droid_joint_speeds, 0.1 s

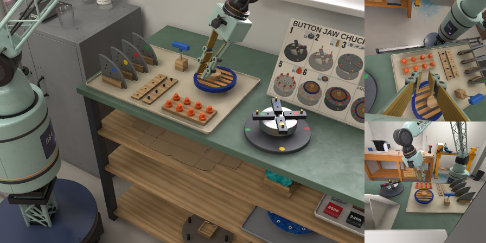R joints -6 41 86 1 78 -32, 741 79 159, -43 -3 -90, -57 79 24, 24. Torso joints 57. Base. Camera 779 -1314 1025, -7 78 -62, 100 6 -4

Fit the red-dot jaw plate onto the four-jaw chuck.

[-0.08, -0.01, 0.16, 0.30, 0.17, 0.69, 0.87, 0.000, 0.000, 0.000, 0.00]
